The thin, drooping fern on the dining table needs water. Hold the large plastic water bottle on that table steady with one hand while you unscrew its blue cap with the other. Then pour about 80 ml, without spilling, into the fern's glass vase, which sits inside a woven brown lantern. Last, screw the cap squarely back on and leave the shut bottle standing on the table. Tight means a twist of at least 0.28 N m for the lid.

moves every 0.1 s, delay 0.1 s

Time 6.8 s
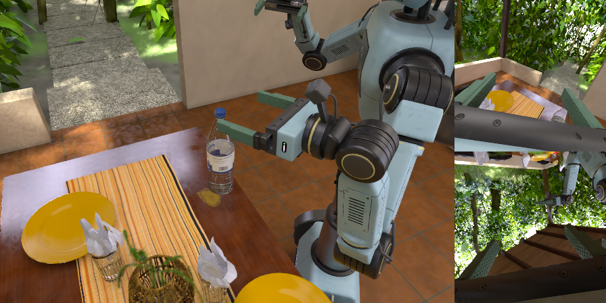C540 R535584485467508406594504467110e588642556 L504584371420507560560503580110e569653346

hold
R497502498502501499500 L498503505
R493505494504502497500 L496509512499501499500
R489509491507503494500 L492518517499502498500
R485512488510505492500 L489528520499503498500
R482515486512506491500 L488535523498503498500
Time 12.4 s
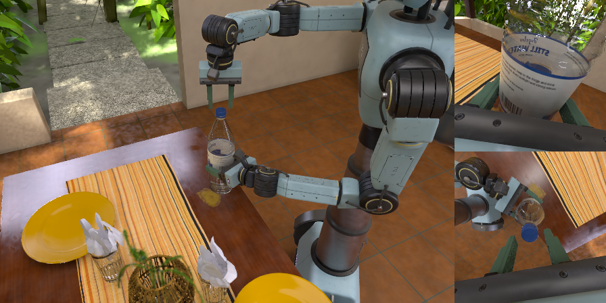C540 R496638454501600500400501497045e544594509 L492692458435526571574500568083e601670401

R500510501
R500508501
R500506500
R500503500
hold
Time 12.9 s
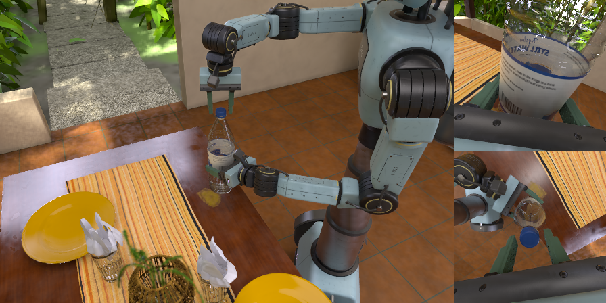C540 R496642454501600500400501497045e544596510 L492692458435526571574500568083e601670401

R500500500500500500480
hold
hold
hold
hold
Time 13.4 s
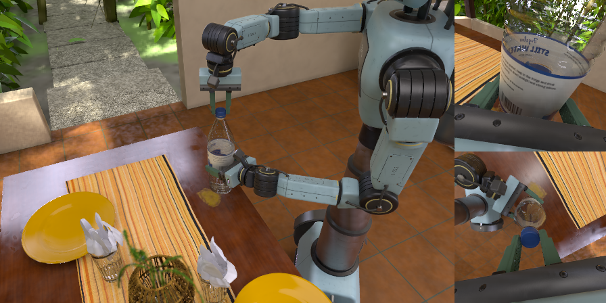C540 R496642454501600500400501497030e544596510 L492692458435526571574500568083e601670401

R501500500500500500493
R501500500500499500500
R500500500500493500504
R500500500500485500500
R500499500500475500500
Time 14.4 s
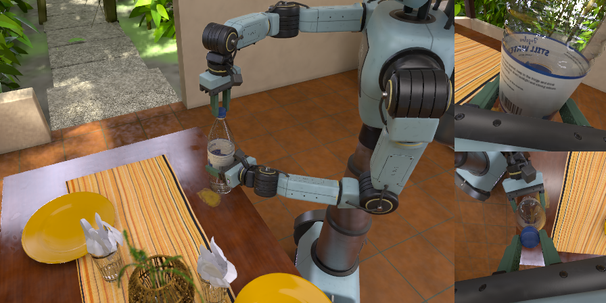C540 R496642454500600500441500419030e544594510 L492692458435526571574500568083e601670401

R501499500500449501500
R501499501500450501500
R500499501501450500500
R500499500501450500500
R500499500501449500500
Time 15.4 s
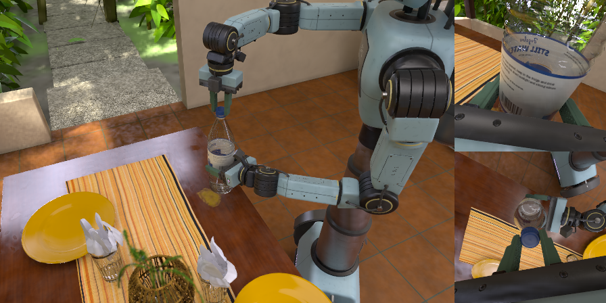C540 R496642454500600500596500473030e544591511 L492692458435526571574500568082e601670401

R500499500501449501500
R500499501501449501500
R499499501501449501500
R499499501501450501500
R499499500500450501500
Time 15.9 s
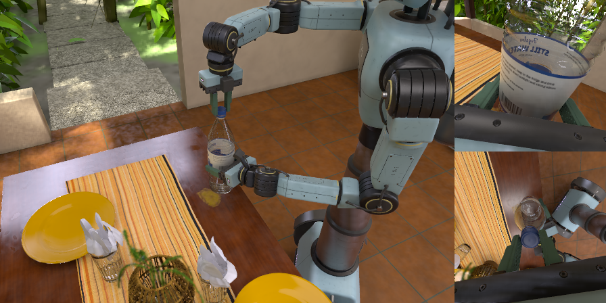C540 R496642454501600500577500564030e544590511 L492692458435526571574500568082e601670401

R499499500500450501500
R499499500500449501500
R500499500500449501500
R500499500500449501500
R500499500500451501500
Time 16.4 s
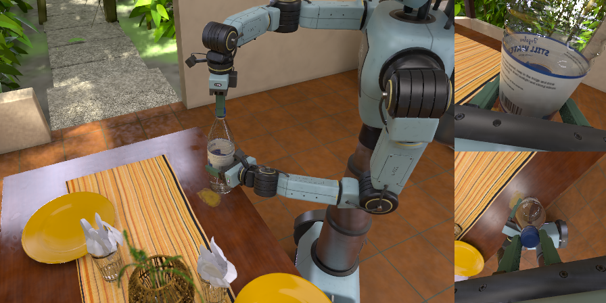C540 R496642454501600500492500600030e544589511 L492692458435526571574500568082e601670401

R500499500500460501500
R500500500500470500500
R500500500500483500500
hold
hold
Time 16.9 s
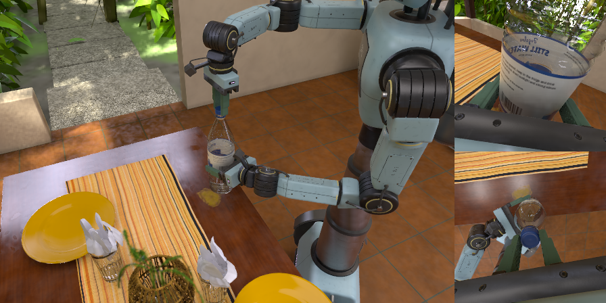C540 R496641454500600500447500585030e544589511 L492692458435525571574500568083e601670401

R500495500
R501489501
R504482501e500494502
R508476503
R516474507
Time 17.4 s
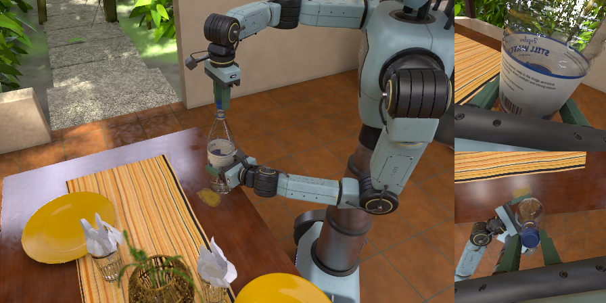C540 R498634455500600500448500585030e544586513 L492692458435525571574500568083e601670401

R524475510 L500499500
R527482511 L498492496
R525489510 L496484492
R520495508 L493479488503496497500
R515498506 L493480487507492494500e502498507
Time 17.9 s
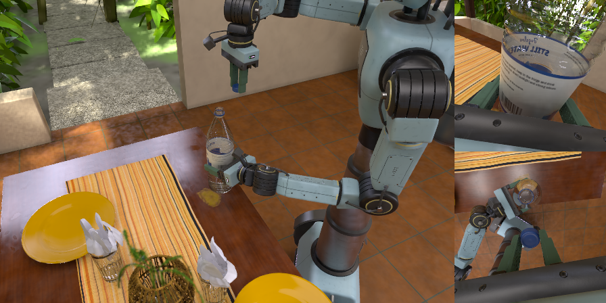C540 R510625460499600500448500585030e547582524 L490687455434526570572497569082e601670401

R508499503 L492482486509490492500e502499504
L491483483510489491500e500500502
L490485481510489491500e499500502
L490487481510489491500e498499503
R501500500 L489487480511489490500e497500503
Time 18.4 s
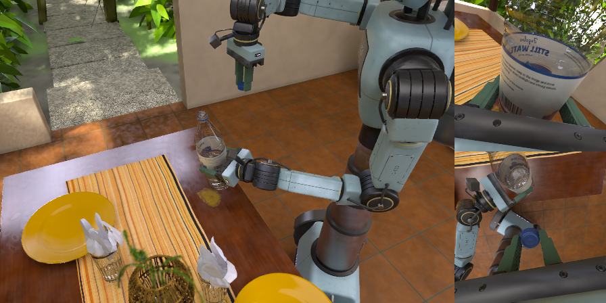C540 R512625461500600500448500585030e547582526 L485679446425527561555473579082e601670403

L489489478511489490500e495500502
L489490477510489491500e495500502
L489491477510489491500e494500501
L488491477511489491500e492500502
L488492476511489490500e491500506
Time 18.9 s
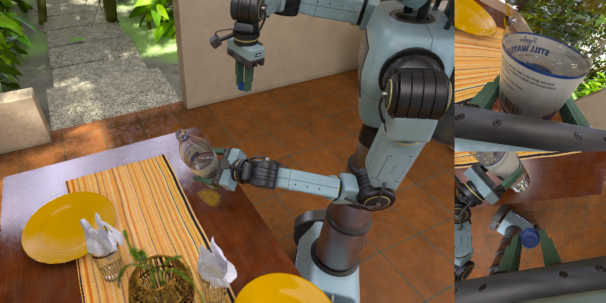C540 R512625461500600500448500585030e547582526 L478674433419530550530449580083e598670404

L489494476510489490500e490500506
L489495476510489490500e489500501
L489495476510489490500e488500498
L489495476510488491500e487500498
L489497477511488491500e487500502
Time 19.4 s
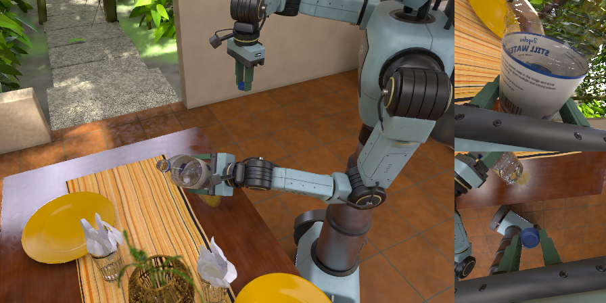C540 R512625461500600500448500585030e547582526 L472671420416538539502431572083e591670405

L490499479511489490500e486499501
L491499479511489490500e485499498
L491499479510489490500e485499500
L492500480510489490500e485499499
L492501482511489491500e485498497
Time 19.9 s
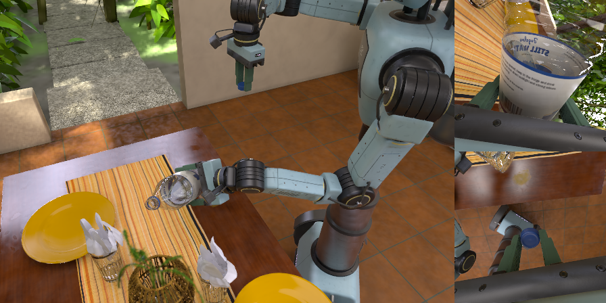C540 R512625461500600500448500585030e547582526 L466672408417547529474421555083e583669404

L493503483511489491500e486498499
L494504484510489490500e486498496
L495504487509490491500e490500482
L495504489509491492500e493502468
L497504492508493494500e495502468
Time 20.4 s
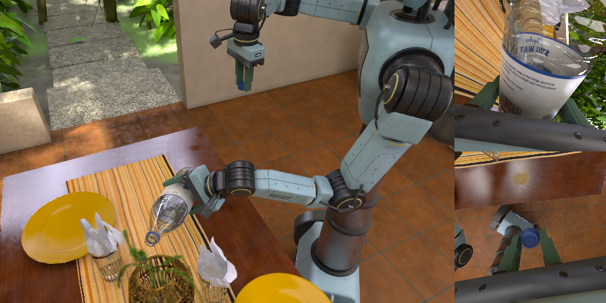C540 R512625461500600500448500585030e547582526 L462675400421557523451419533083e576669397

L499504494506494495500e496500475
L500503497505495496500e497499483
L500501497504497497500e497499489
L500500498
hold
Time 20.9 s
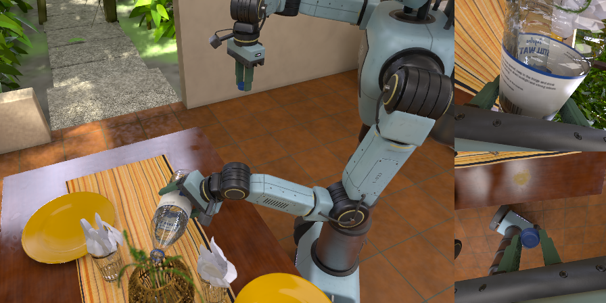C540 R512625461500600500448500585030e547582526 L462677397424561521443421522083e575669388

L501498501500500500500
hold
L500497501
L498495502503500500500
L497494503506500500500
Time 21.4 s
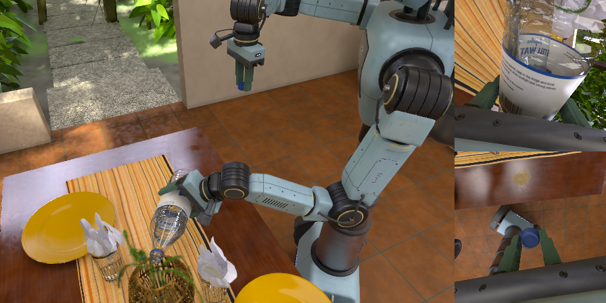C540 R512625461500600500448500585030e547582526 L461676398424561522443421521083e574669389

L498492503506500500500
L499490503506500500500
L500490502505499500500
L500492501504500500500
L500493500503500500500
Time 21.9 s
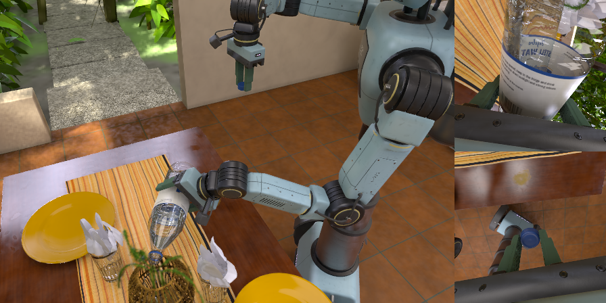C540 R512625461500600500448500585030e547582526 L460673399424559528442419513083e572668390

L501494499502500500500
L501494500503500500500
L501493500503500500500
L500493500502500500500
L500493500502500500500
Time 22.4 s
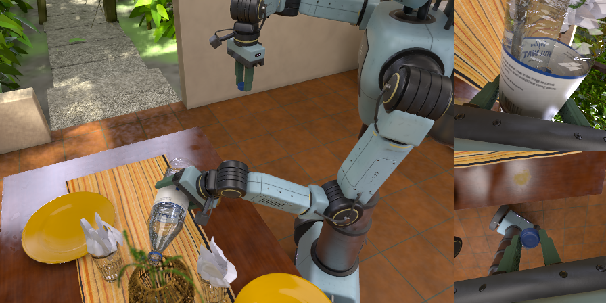C540 R512625461500600500448500585030e547582526 L460670399424558531442419509083e571668389

L501493501503500500500
L501493501503500500500
L500493500502500500500
L500493500502500500500
hold
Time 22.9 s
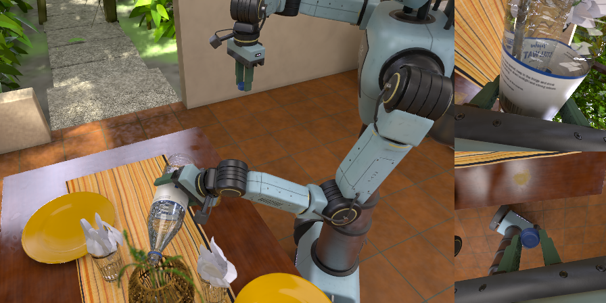C540 R512625461500600500448500585030e547582526 L460667400425557534441419505083e570667390

hold
hold
hold
hold
hold
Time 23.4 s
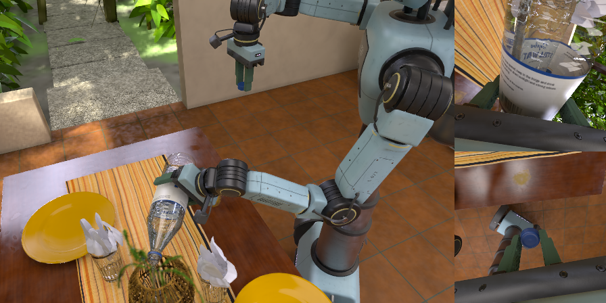C540 R512625461500600500448500585030e547582526 L460667400425557534441419504083e570667390

hold
hold
hold
hold
hold
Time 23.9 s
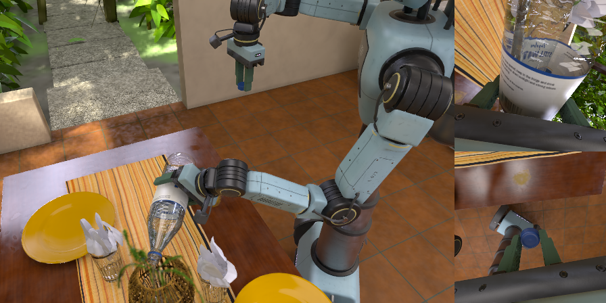C540 R512625461500600500448500585030e547582526 L460667400425557534441419504083e570668390

hold
hold
hold
hold
hold
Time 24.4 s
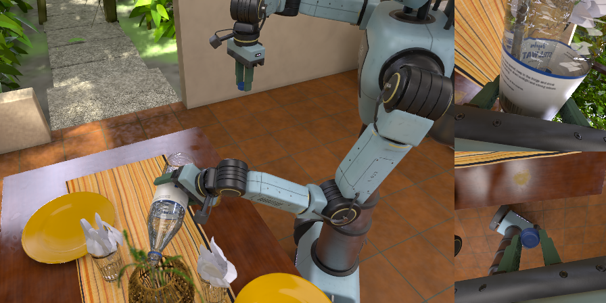C540 R512625461500600500448500585030e547582526 L460667400425557534441419504083e570668390

hold
hold
hold
hold
hold
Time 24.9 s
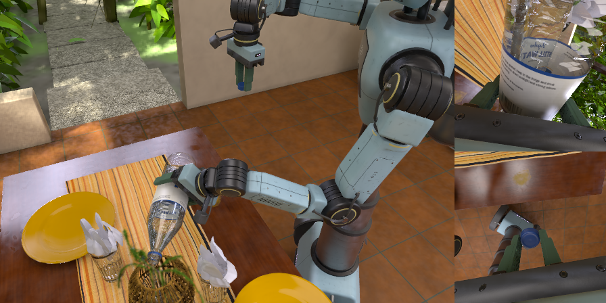C540 R512625461500600500448500585030e547582526 L460667400425557534441419504083e570667390

hold
hold
hold
hold
hold
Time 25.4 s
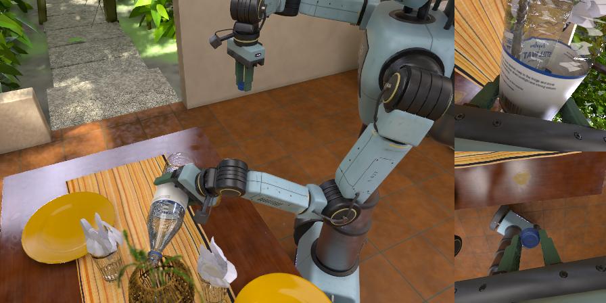C540 R512625461500600500448500585030e547582526 L460667400425557534441419504083e570667390

hold
hold
hold
hold
hold
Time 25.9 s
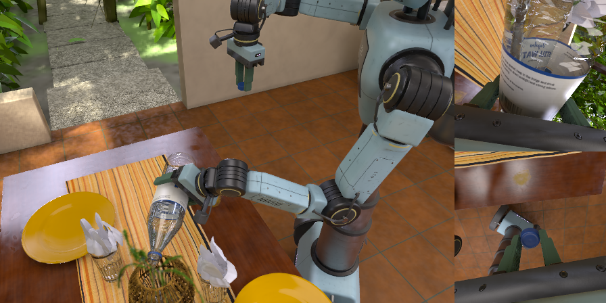C540 R512625461500600500448500585030e547582526 L460667400425557534441419504083e570667390

hold
hold
hold
hold
hold
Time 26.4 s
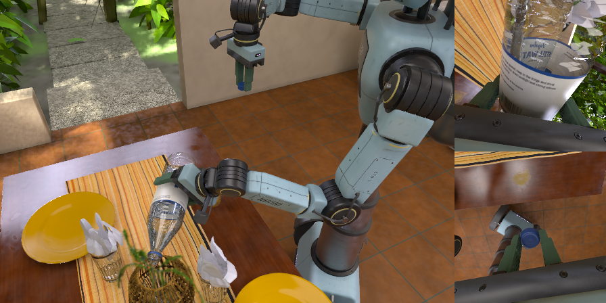C540 R512625461500600500448500585030e547582526 L460667400425557534441419504083e570667390

hold
hold
hold
hold
hold
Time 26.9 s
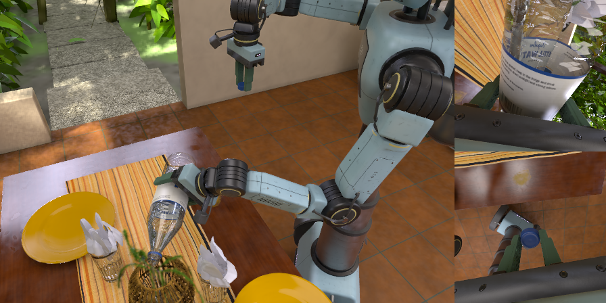C540 R512625461500600500448500585030e547582526 L460667400425557534441419504083e570667390

hold
L501499500
L501506499495500501500
L501513499491500501500
L501516498489500501500
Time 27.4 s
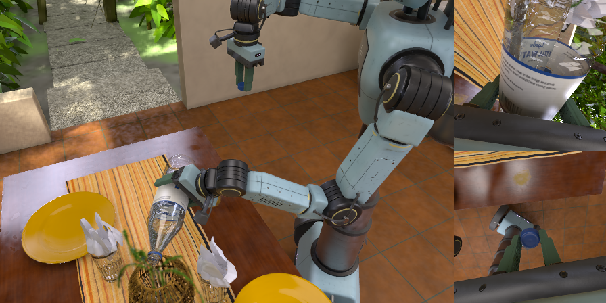C540 R512625461500600500448500585030e547582526 L460670399425558530442419510083e571668389

L502516497488500501500
L504514496490500501500
L504508497493500501500
L503503498496500501500
hold
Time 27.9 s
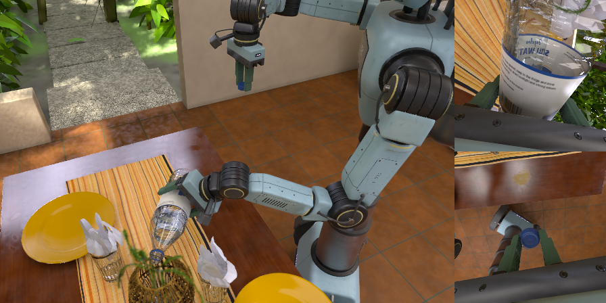C540 R512625461500600500448500585030e547582526 L461677398423561520443421523083e575669389

L501498500501500500500
hold
hold
hold
hold
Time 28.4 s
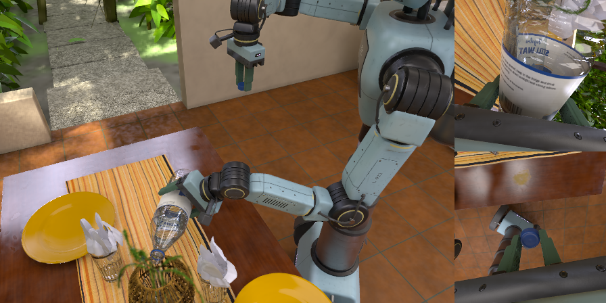C540 R512625461500600500448500585030e547582526 L462677398423561521443421523083e575669389

hold
hold
hold
hold
hold
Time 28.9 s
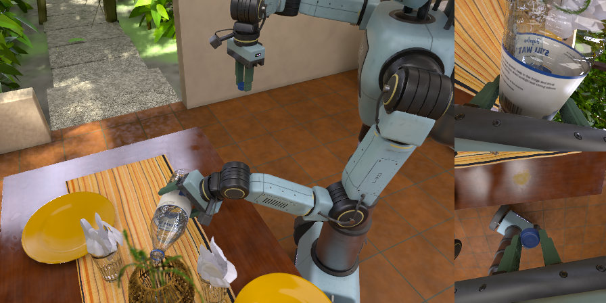C540 R512625461500600500448500585030e547582526 L462677398423561521443421523083e575669389

hold
hold
hold
hold
hold
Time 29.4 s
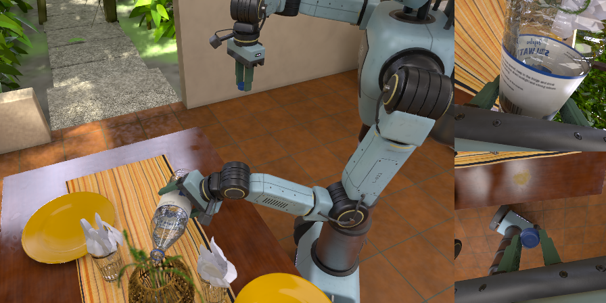C540 R512625461500600500448500585030e547582526 L462677398423561521443421523083e575669389

hold
hold
hold
hold
hold
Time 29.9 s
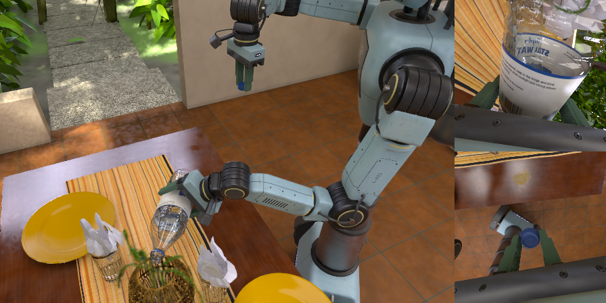C540 R512625461500600500448500585030e547582526 L462677398423561521443421523083e575669389

hold
hold
hold
hold
hold
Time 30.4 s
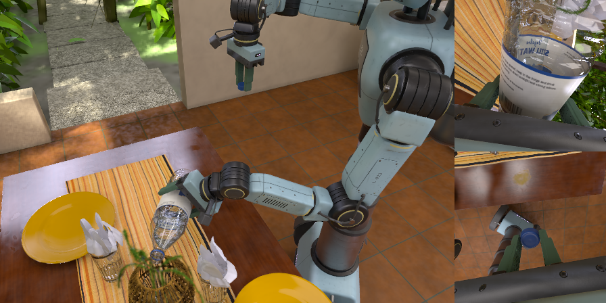C540 R512625461500600500448500585030e547582526 L462677398423561521443421523083e575669389

hold
hold
hold
hold
hold
